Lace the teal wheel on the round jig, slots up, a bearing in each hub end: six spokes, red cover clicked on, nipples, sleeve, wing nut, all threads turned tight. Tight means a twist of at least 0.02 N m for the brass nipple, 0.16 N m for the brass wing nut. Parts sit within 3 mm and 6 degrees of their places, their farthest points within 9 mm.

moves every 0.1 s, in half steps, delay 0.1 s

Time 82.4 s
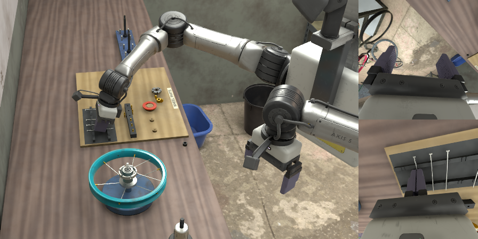C537 R445741553471595494479499598000e503680622 L557677436500600500436500577094e635645412

R506474487498492502500
R511464471497478505500
R520456445496454509500
R529454419494436511500
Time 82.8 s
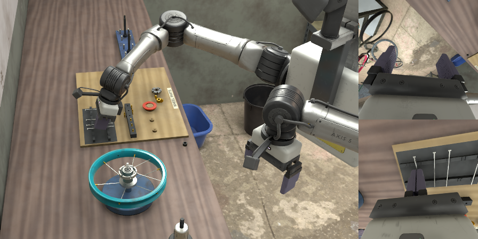C537 R447734547469594488463500593000e503679622 L557677436500600500436500577094e635645412

R534452404492426514500
R538452401491422514500e491482477
R540452403486422511500
R542454402485420509500
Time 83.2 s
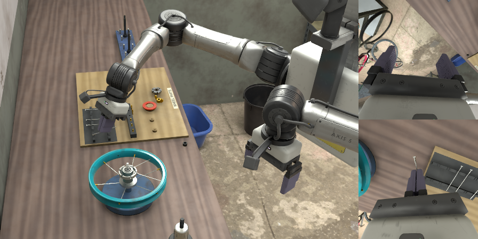C537 R455724527473590465420500560000e501676618 L557677436500600500436500577094e635645412

R541460406485422507500
R541464408483422505500
R540472415482424503500
R538482421482426501500
